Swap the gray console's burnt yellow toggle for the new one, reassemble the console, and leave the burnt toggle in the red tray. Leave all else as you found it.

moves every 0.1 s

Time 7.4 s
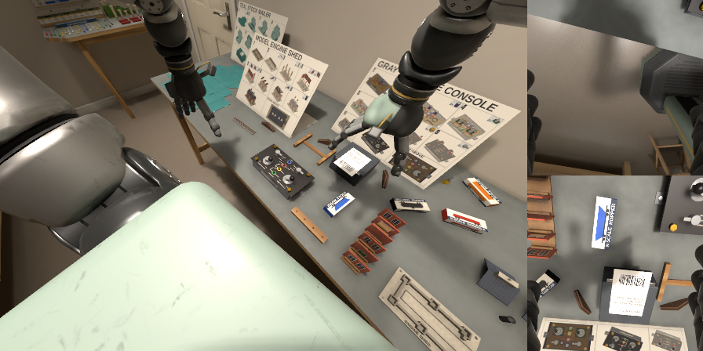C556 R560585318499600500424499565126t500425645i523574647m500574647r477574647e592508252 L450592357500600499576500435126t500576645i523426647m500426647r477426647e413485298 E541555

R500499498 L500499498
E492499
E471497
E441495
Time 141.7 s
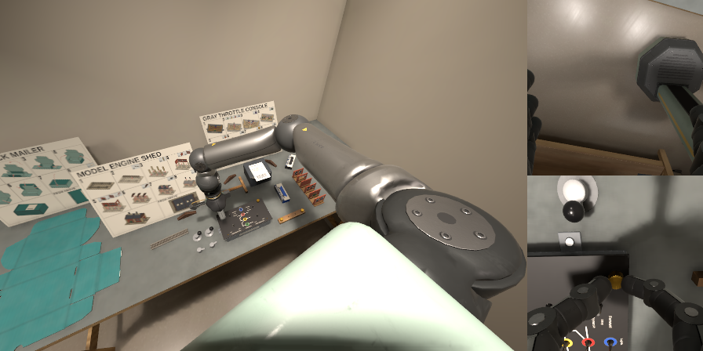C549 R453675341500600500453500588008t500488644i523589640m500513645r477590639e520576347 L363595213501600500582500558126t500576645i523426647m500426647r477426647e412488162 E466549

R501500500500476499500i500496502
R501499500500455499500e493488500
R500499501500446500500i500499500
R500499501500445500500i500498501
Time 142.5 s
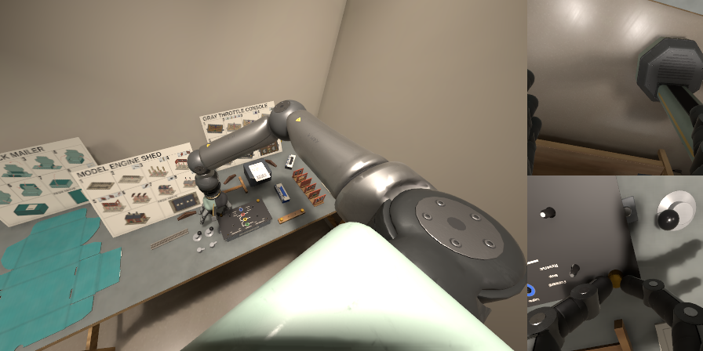C549 R453675342500600500406500467005t500489644i523581644m500511645r477587641e515566347 L363595213501600500582500558126t500576645i523426647m500426647r477426647e412488162 E466549

R501501500500444500500t500504499i500501499m500497500r500502498e491486498
R502502500499444499500i500505497m500499500r500504497
R502502500499444499500i500508495r500505497
R502502500500443499500t500502499i500508495r500502499e489486496
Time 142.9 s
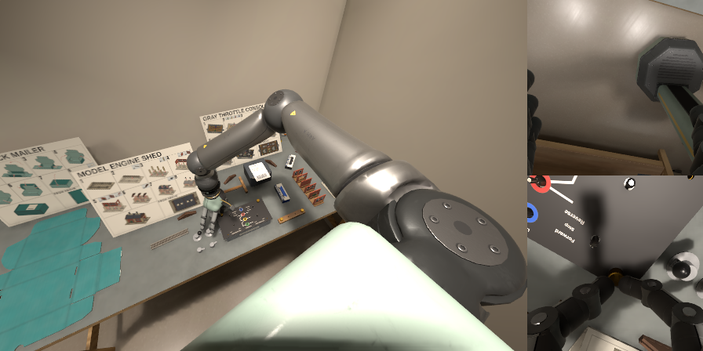C549 R452675342500600500454500411003t500490644i523583643m500511645r477589639e512559346 L363595213501600500582500558126t500576645i523426647m500426647r477426647e412488162 E466549

R503502500500444499500i500506496r500501499e492491497
R503502500500447499500t500501500i500503499r500501499
R503502500500467499500i500499501m500499500r500501499e497500499
R504502501500493500500t500499500i500496502m500499500r500501500e504508502
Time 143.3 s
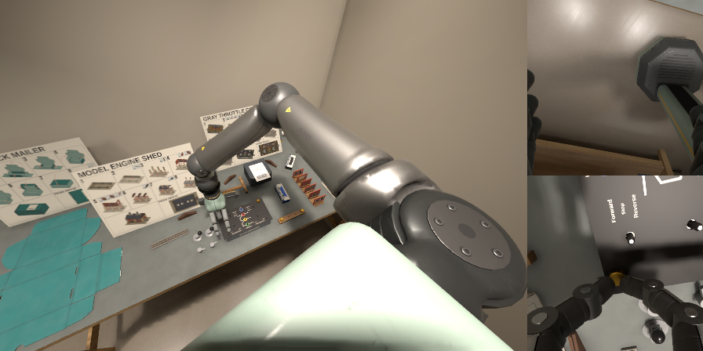C549 R452675341500600500533500406003t500491643i523590639m500512645r477592638e509555345 L363595213501600500582499558126t500576645i523426647m500426647r477426647e412488162 E466549

R504502501500523500500t500499500i500496502m500501500e509516503
R504502501500546500500t500498500e508522504
R503502501501556501500t500498500m500502500e508520503
R503502500501558501500t500497500m500502500
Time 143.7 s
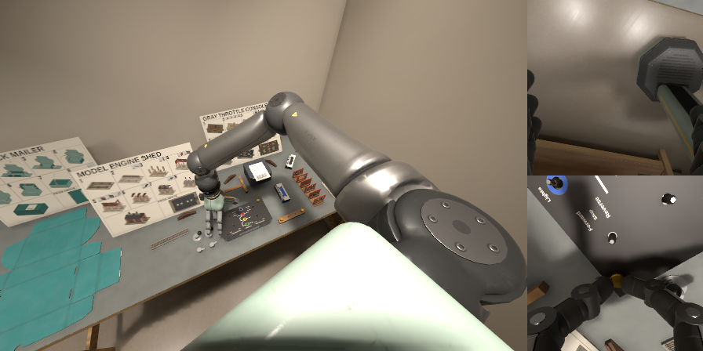C549 R452675342500600500480500402006t500489643i523587640m500513645r477592638e513562346 L363595213501600500582500558126t500576645i523426647m500426647r477426647e412488162 E466549

R503501499500558501500m500502500
R502501499500558500500t500498500
R502501500500558500500e502514499
R502500499501557501500t500499500e503507500
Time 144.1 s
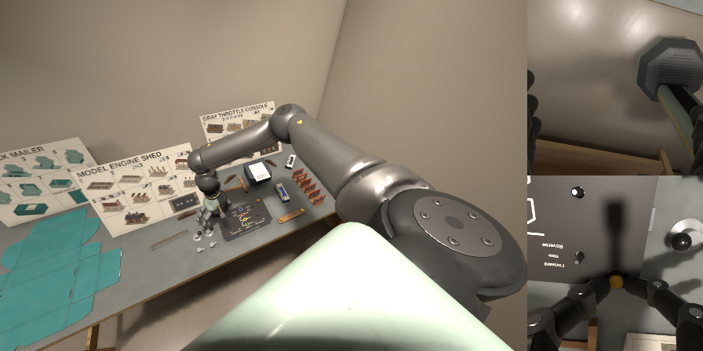C549 R453675342501600500418500443011t500487644i523587640m500515645r477592638e516569347 L363595213501600500582500558126t500576645i523426647m500426647r477426647e412488162 E466549

R502499499501556501500m500499500
R502499499501556501500t500497501i500516489m500503502r500511491
R502500499500556501500m500499502
R501500499500552501500e501512498
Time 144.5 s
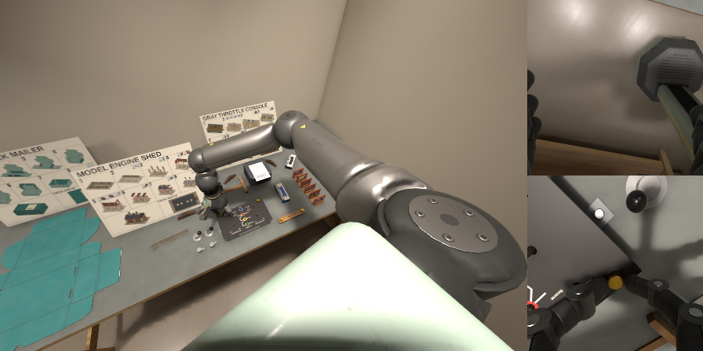C549 R453675342500600500403500525014t500485644i523594636m500516646r477596635e519574347 L363594213501600500582500558126t500576645i523426647m500426647r477426647e412488162 E466549

R502500500500533500500m500496501
R501499499500508500500m500495500
R501499499500478500500m500495500
R501499500500455500500m500498499
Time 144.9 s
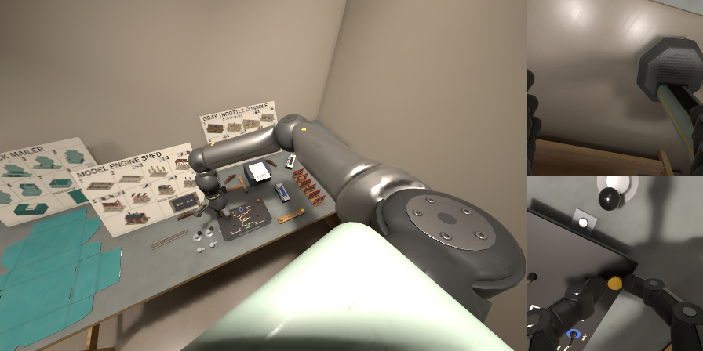C549 R453675342500600500417500555012t500484644i523602630m500514647r477602629e519575347 L363595213501600500582500558126t500576645i523426647m500426647r477426647e412488162 E466549

R501499500500445500500t500505498i500499501m500491496r500499501e494485501
R502500500500444499500t500509497i500496503m500484493r500496504
R502499500500443499500t500512496i500493506m500481491r500492506
R502499499499444499500t500510496i500493505r500492506
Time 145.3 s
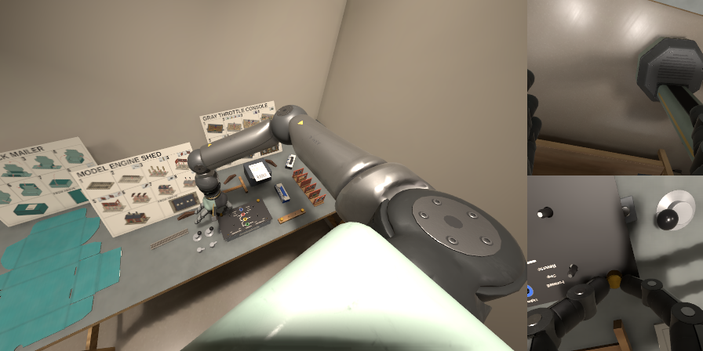C549 R453675342500600501403500477008t500486644i523600632m500512646r477601631e517569347 L363595213501600500582500558126t500576645i523426647m500426647r477426647e412488162 E466549

R502499500499444499500i500494505m500481491r500494505e493486499
R502499500499443499500i500494505r500493504
R503499500500444499500i500493504r500493504e491483497
R503499501500444500500i500495504r500493504
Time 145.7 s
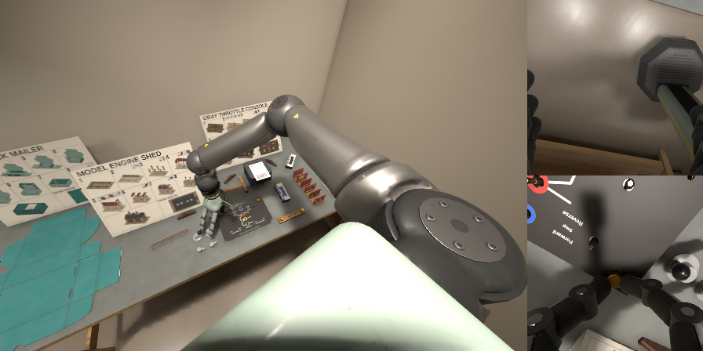C549 R452675341500600500454500411007t500487643i523593637m500512646r477591638e514562346 L363594213501600500582500558126t500576645i523426647m500426647r477426647e412487162 E466549

R503500502500445499500t500507497i500496503r500493504
R504501503500448499500t500501500i500495503m500492497r500494504
R504502503500468499500t500497502i500501499m500496499r500497502
R503502504500490500500i500505496r500503498
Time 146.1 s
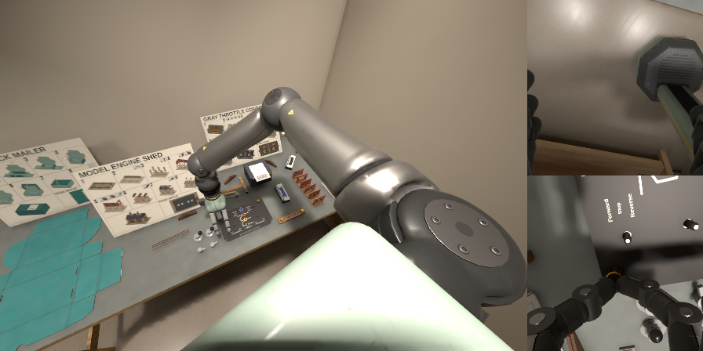C549 R452676341500600500533500406000t500492641i523586642m500508645r477583643e511558346 L364596213501600500582499558126t500576645i523426647m500426647r477426647e412488163 E466549

Ri500505496r500506496
hold
Rr500505497
R503502502t500497501i500503498m500498499r500506496
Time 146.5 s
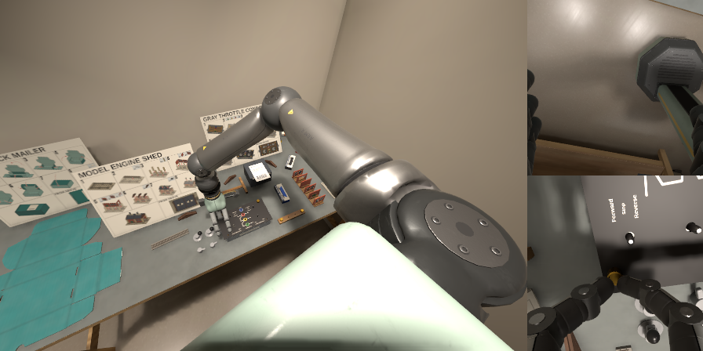C549 R452675341500600499534499406002t500490643i523590638m500509645r477589639e511558346 L363596213501600500582500558126t500576645i523426647m500426647r477426647e411488163 E466549

R503502501501504500500t500494502i500508494m500503501r500509494
R502503502501522500500t500493502i500510493m500507501r500512491e499506500
R502502502501542500500t500493502i500509493m500508502r500509493
R502501501501551500500i500506495m500507502r500506495
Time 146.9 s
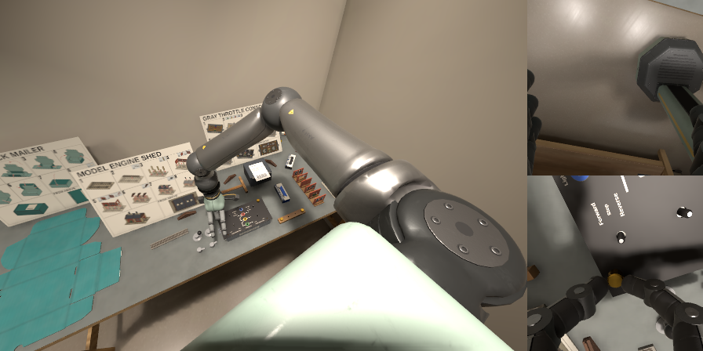C549 R452675341500600500503500400013t500484644i523600632m500515646r477600631e512559346 L363594213501600500582500558126t500576645i523426647m500426647r477426647e412488162 E466549

R502500500500553501500m500504501
R502500500500552501500t500499500m500501500e505512501
R502499500501551501500m500499500
R501500499501551501500
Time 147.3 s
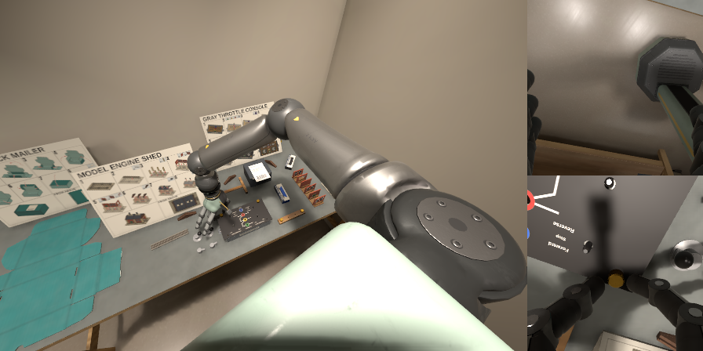C549 R452676341500600500431500428018t500482645i523602629m500518647r477602629e515566347 L363595213501600500582500558126t500576645i523426647m500426647r477426647e411488162 E466549

R502501499500551501500
R502499501500552501500
R503499500501551500500e504510500
R503500499501552500500
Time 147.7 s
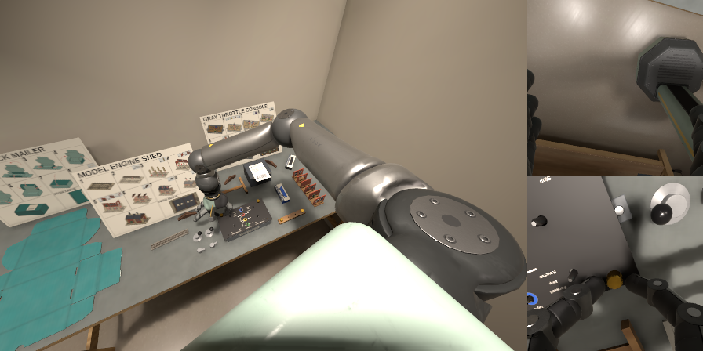C549 R453676342500600500401500488017t500482645i523602629m500517647r477603629e518572347 L363595213501600500582500558126t500576645i523426647m500426647r477426647e412488162 E466549

R502499499500551501500t500502500m500498500
R502500499500552501500t500505500m500495500
R502500499501548500500e502509498
R501500499501529500500t500505500m500495500
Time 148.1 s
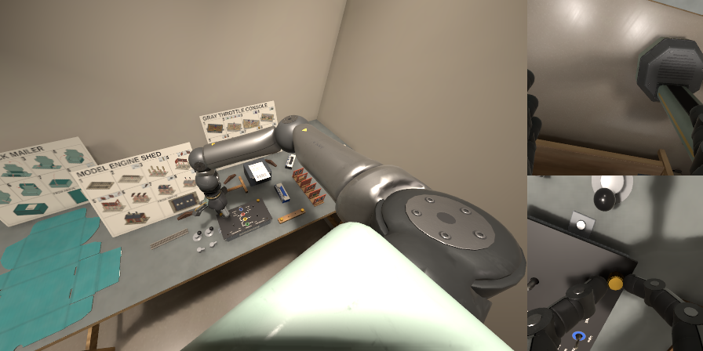C549 R453675342500600500421500561013t500484645i523602629m500514647r477603629e520576347 L363594213501600500582500558126t500576645i523426647m500426647r477426647e412488162 E466549

R501500499500508500500t500502500m500500499
R501500499500480500500t500503499i500499501m500494498r500499501
R501500500500458500500t500506497i500496504m500489495r500495504
R501500500499449500500t500508496i500494505m500485494r500494505
